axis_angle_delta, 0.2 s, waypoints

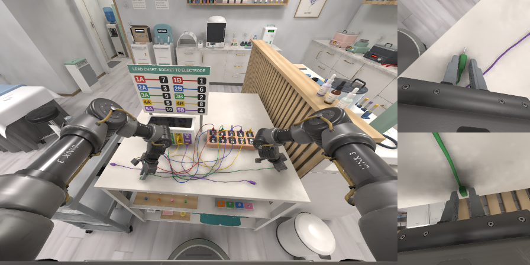R 530 -476 21, 5 -67 -74, 100 7 0, 21. L 473 302 20, -27 48 -84, 87 50 0, 21. Base. Head 0 45. Camera 132 0 691, 71 0 -71, 0 -100 0

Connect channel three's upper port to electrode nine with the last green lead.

right position: 0.1 -0.2 -0.2; rotation: 0.31 -0.46 0.83 0.2
left position: -0.1 0.0 -0.3
base: 0.0 0.0 0.0
head: 0.1 0.0
